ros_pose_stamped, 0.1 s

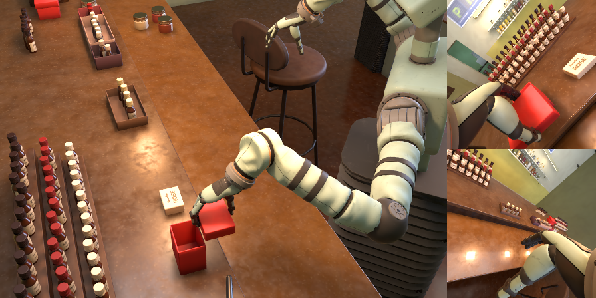R 398 74 358, 0 0 -100, 100 0 0, 81, tips 13 -10 103, 18 89 104, 3 90 105. L 373 622 220, 1 1 -100, -74 -68 -1, 65, tips 13 -1 105, 17 -78 106, 3 -79 105. Camera 85 1223 986, 31 -69 -65, -92 -40 0
right_pose: {position: {x: 0.3981, y: 0.0742, z: 0.3578}, orientation: {x: -0.707, y: -0.708, z: 0.002, w: 0.001}}
right_gripper: {position: 0.0806}
right_thumb: {thumb_x: 0.0126, thumb_y: -0.0103, thumb_z: 0.1033}
right_index: {index_x: 0.0178, index_y: 0.0890, index_z: 0.1043}
right_middle: {middle_x: 0.0034, middle_y: 0.0896, middle_z: 0.1053}
left_pose: {position: {x: 0.3730, y: 0.6222, z: 0.2196}, orientation: {x: -0.916, y: 0.402, z: -0.001, w: 0.007}}
left_gripper: {position: 0.0650}
left_thumb: {thumb_x: 0.0127, thumb_y: -0.0010, thumb_z: 0.1045}
left_index: {index_x: 0.0174, index_y: -0.0783, index_z: 0.1057}
left_middle: {middle_x: 0.0034, middle_y: -0.0789, middle_z: 0.1053}

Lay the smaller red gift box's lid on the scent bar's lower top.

right_pose: {position: {x: 0.3980, y: 0.0741, z: 0.3578}, orientation: {x: -0.707, y: -0.708, z: 0.001, w: 0.001}}
left_pose: {position: {x: 0.3358, y: 0.5880, z: 0.2138}, orientation: {x: -0.917, y: 0.398, z: 0.002, w: 0.003}}
left_gripper: {position: 0.0505}
left_thumb: {thumb_x: 0.0131, thumb_y: -0.0185, thumb_z: 0.1042}
left_index: {index_x: 0.0177, index_y: -0.0675, index_z: 0.1060}
left_middle: {middle_x: 0.0035, middle_y: -0.0728, middle_z: 0.1052}
